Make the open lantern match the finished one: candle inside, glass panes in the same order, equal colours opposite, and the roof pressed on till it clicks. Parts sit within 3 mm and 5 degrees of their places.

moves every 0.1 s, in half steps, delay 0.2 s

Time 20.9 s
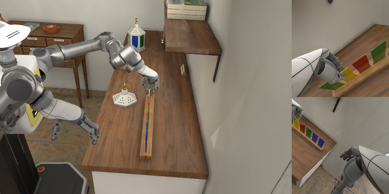C536 R450632381500600500600500504104t509490633i525612635m507613635r489613631e376625323 L513671502500600500400500508001t517460634i526442636m507443636r489456571e448636584

Lt501486494i499504497m499505496r500500497
Lt502482493i498507496m499507496
Lt501484494r500500497
Lt501485494m499508496r500500497
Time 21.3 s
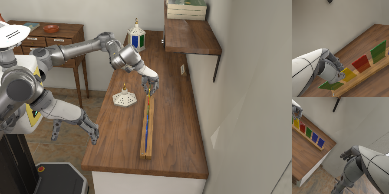C536 R450632381500600500600500504104t509490633i525612635m507613635r489613631e376625323 L513671502500600500400500508000t517458634i525443635m507443635r489456569e448636584

L498484501t501485495r500500497
L498464501t501485495m500508497r500499497
L497436503t501485495r500499497e497460495
L495412503501500498500t501485494i499507498r500499497
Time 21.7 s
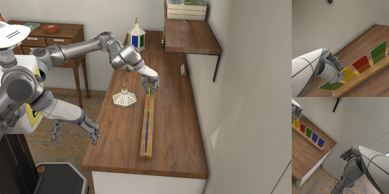C536 R450632381500600500600500504104t509490633i525612635m507613635r489613631e376625323 L513670502500600500400500508000t517458634i525443635m506443635r489456566e448636584

L496392501t501485494r500499497
L498386501t501485494i499508497
L494392515t501485494i498508497r500499498
L486400534501500498500t501485494r500499499
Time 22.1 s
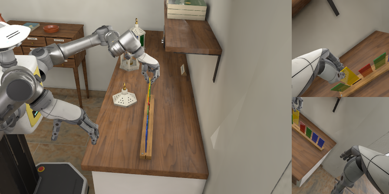C536 R450632381500600500600500504104t509490633i525612635m507613635r489613631e376625323 L512651502501600500400501508000t517457634i526443635m507444635r489455562e447626583

L477422560t501485494
L467450586499500498500t501485494e454480560
L462478604t500485494e441494577
L461492607t500485494
